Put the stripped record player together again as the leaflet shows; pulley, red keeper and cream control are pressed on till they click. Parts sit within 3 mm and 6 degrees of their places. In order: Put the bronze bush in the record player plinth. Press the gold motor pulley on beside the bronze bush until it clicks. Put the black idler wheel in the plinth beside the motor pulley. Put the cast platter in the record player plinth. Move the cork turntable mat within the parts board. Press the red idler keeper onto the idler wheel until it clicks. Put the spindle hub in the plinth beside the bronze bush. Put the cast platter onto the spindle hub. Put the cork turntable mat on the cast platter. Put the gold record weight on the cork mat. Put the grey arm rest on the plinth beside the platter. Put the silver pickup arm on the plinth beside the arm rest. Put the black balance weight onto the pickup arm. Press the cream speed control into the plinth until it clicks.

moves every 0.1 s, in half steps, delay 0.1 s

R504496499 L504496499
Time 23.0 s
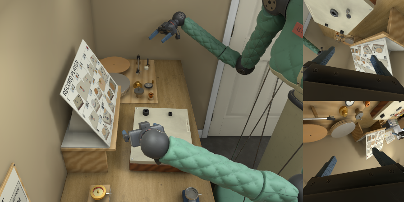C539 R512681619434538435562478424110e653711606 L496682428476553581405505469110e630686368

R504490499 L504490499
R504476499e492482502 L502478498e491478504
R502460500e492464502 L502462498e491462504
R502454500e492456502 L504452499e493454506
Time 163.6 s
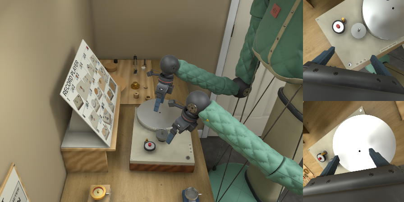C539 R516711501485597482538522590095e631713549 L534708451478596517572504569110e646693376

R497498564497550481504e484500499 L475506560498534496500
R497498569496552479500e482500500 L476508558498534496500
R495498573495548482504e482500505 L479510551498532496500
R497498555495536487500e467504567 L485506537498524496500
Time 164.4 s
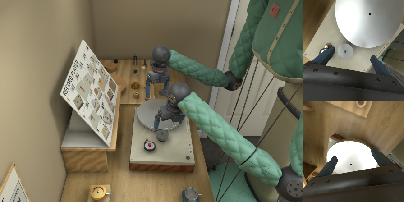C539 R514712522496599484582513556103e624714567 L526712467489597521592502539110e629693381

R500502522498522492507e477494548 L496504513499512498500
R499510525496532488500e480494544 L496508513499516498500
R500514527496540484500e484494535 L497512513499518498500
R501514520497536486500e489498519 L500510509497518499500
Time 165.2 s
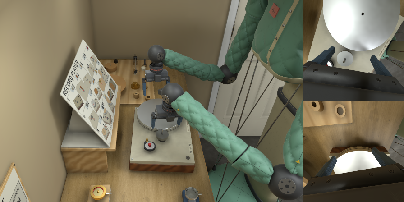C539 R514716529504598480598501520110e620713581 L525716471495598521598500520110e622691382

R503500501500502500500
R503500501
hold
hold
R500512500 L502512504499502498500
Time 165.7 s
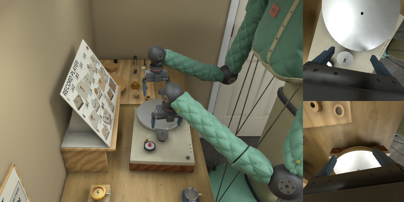C539 R514716529504598480598500519110e621713580 L525716471496598520598500519110e622691382

R496528497 L500526504
R499532498 L500532504
R502528499 L502528504
R502526499 L502526504
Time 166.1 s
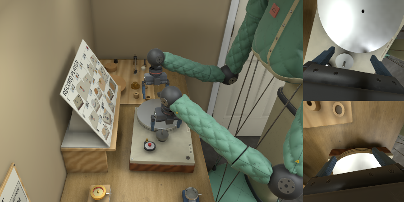C539 R513721528504598480598500519110e622713580 L524721471497598520598499518110e622692382

R502524499 L502524504
R503518501 L501518502
R503512501 L501510502
R501504497 L501504506
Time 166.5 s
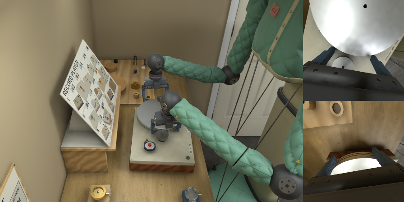C539 R513727528504598480598500519110e624713580 L524727471497598520598500518110e624693383

R504500494 L500500509
R504498491 L498498510
R504496491 L499496512
R503496489 L501496515
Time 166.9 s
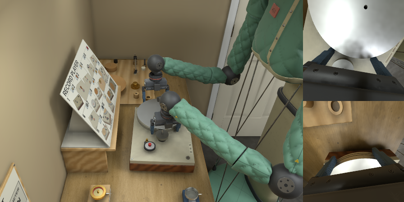C539 R514728527504598480598500519110e624713580 L524728473497598520598500518110e623693384

R503496485 L500496518
hold
hold
Re490498498
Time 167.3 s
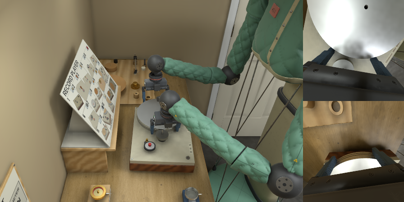C539 R513728527503598482598500519110e624713580 L524728473497598518598500518110e622693384

Re482494523
Re474490545
Re468488555
Re466486556
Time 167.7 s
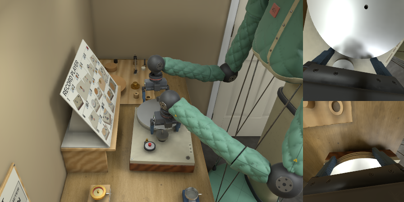C539 R513728527503598482598500519110e621712587 L524728472497598517598500518110e622693384

Re464482557
Re464480557
Re462478553
Re461476551
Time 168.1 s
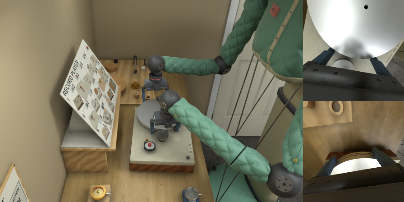C539 R513728527504598482598500519110e612706605 L524728473497598517598500518110e622693384

R505496484e460474550
Re464476543
hold
hold
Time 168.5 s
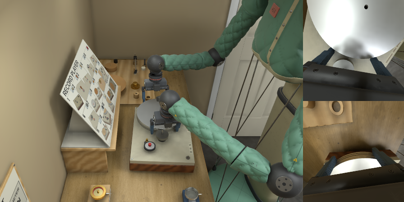C539 R513728527504598482598500519110e607702615 L524728473497598517598500518110e622693384

R507480483 L502480517
R507464483 L502464517
R505454484492500502500 L500454518506500504500
R506454486491500505500 L503454519505500506500
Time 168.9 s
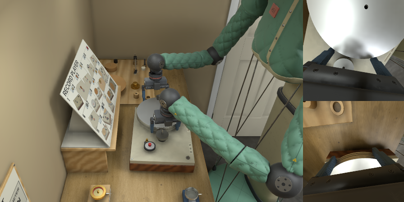C539 R513725527504598483598500519110e605701615 L524725473497598517598500518110e621692384

R507450483490500512500 L502450517505502513500
R507448478491498518500e499498503 L504448512506500520500
R505450461490494516500e486500491 L507450496505496518500
R501454441492490511500e471504470 L511456478506494512500
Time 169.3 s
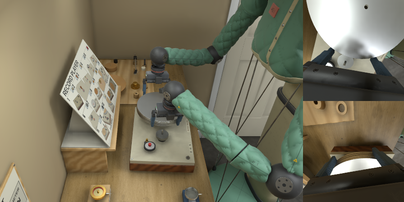C539 R513714526494598481598510520110e604700617 L524714472487598515598510519110e622690380

R501464423494488505500e460506449 L511468461508492507500e532494475
R500472412494488501500e455506438 L513476451509490504500e535492473
R498478409496486500500 L514482448508488503500e538490469
R498482409495484498500 L516486449508488503500e538490469
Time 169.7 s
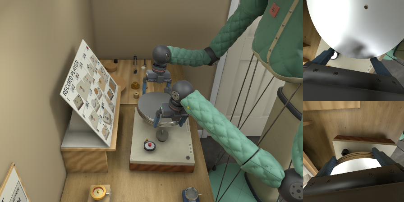C539 R512708513492598480595514527110e595700608 L527709460482597515595514527110e631687372

R503490411495488494500 L515490450508490498500e532486470
R509496412495494489500 L509494448508496494500e523482470
R509504417495498487500 L504500451509500491500
R512510422495498487500 L504506455509500491500
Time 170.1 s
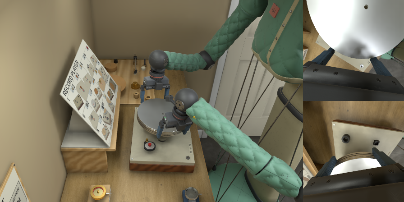C539 R511708499496598482594510534110e589701598 L529709447484598515594510533110e636684365

R509518439494498488500 L501514472507500492500
R509524457495500489500 L499520489508502494500
R510522475494500492500 L498518505507502496500
R509514482493500495500 L501512515507500496500
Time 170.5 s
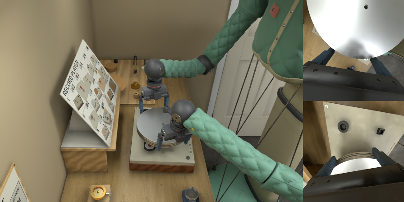C539 R511714487505598483594501534110e587702587 L530714436493598517594501533110e639680361

R509504486 L500504518
hold
hold
hold
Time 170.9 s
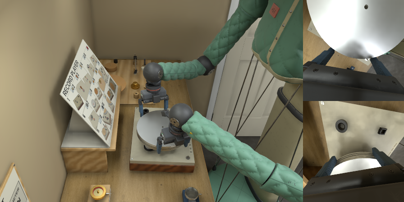C539 R511716487506598483594500534110e587702587 L530716435495598517594499534110e639681361

hold
L498492519
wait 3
R510494488 L499494521
R511498490 L500498522
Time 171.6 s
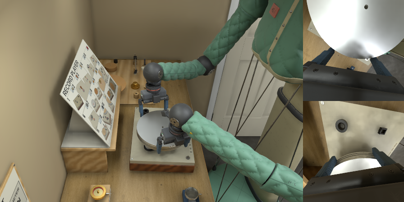C539 R511716487506598483594500534110e587702587 L530716435495598517594499534110e639681361

R512500492 L501500524
R511502490 L500502522
R509504486 L499502521
R509504486 L498504519
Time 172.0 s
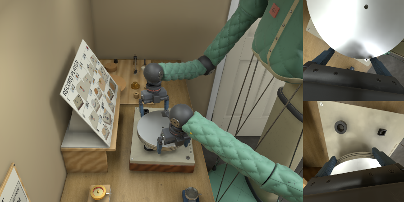C539 R511717488506598483594500534110e588703588 L530717436495598516594500534110e639681361

R509504486 L498504519
R509504486 L498504519
R509504486 L498504519
R509504486 L498504519
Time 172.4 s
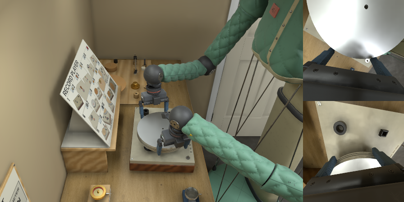C539 R511720488506598483594500534110e589703588 L530720436495598517594500533110e640682362

R509504486 L500502518
R509504486 L500504518
R507504487 L498504519
R507504487 L498504519
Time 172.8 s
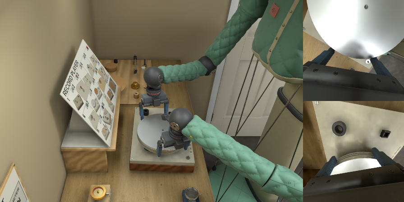C539 R512722488506598483594500534110e590703588 L530722436495598517594499534110e640682362

R509504486 L498502519
R509504486 L498502519
R507504487 L498504519
R507504487 L498504519
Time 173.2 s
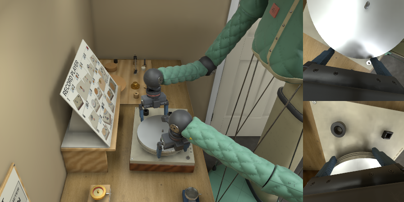C539 R512724488506598483594500534110e590703588 L530724436495598517594499534110e641682362

R508502489 L500502518
R505498493495500498500 L500496513
R503496496e491498496 L502496508
R501494502495500498500 L502496504
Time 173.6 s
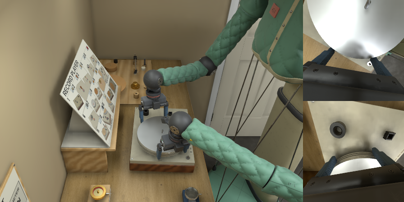C539 R511726488506598482594500534110e590703589 L530725436494598517594499534110e641682362

R500494504 L504494503
R499496507 L504496500
R498496510 L504498495
R498496510 L504496494
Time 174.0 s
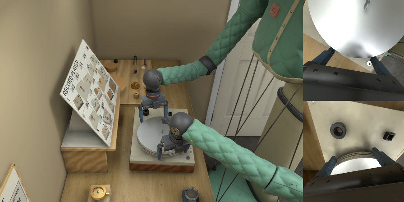C539 R511725488507598481594500534110e591703589 L531725436494598519594499534110e642682362

R499498507 L503496496
hold
hold
hold
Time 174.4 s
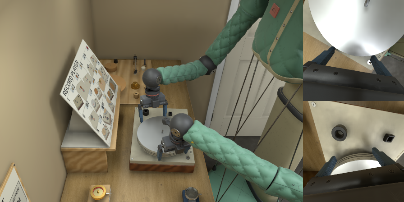C539 R511725489507598480594500534110e591703590 L531725435494598520594499534110e643682361

R502476504 L501474502
R502452504 L501450502e486498498
R501440502e466486500 L501436502e483496498
R502430499e441470521 L504426503500498500500
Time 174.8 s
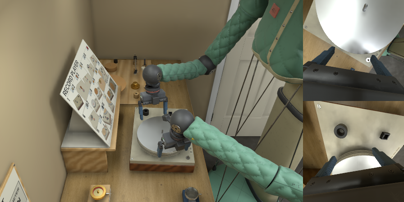C539 R511719490507598480594500534110e589703589 L531719435494598520594499534110e642681360

R501414502e413448545 L502406504500494500500
R498402505e397432553 L498394505500492500500
R494398514497500499500e393418559 L494392514501490502500
R484398526e393406568 L487392527501488502500e433478496
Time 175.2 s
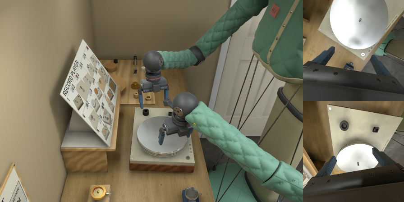C539 R510700490506598480594501534110e574693598 L530698435492598519592500538110e637679359

R469420550e412402579 L476418553500490500500e406458488
R453444571e445422573 L461442577500490500500e392466508
R446470582e481452559 L453468592500490500500e392482531
R442488588e498468553 L453486601501490502500e398492546
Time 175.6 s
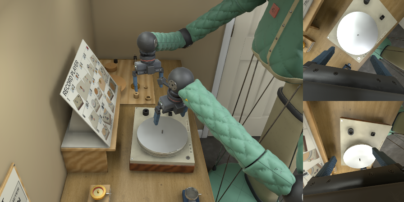C539 R502685502507598480594501534110e557674616 L523683448490598519589500546110e620672358

R442496588497500499500e501472549 L452494599501490502500e410508565
R440496589 L450496600503490501500
R443496586 L452496599500492500500
R443496586500500500500 L452496599501492502500
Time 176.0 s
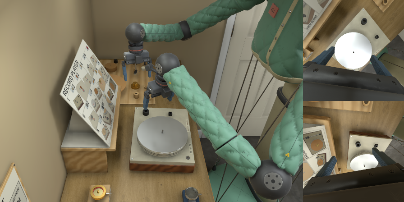C539 R488685521507597478594500534110e557668628 L512682470489598518585500553110e600674371

R442498584 L452498594501490502500
R440498585500500500500 L450498595501490502500
R440496585 L451498597501492502500
R444496583500500500500 L452496595501492502500
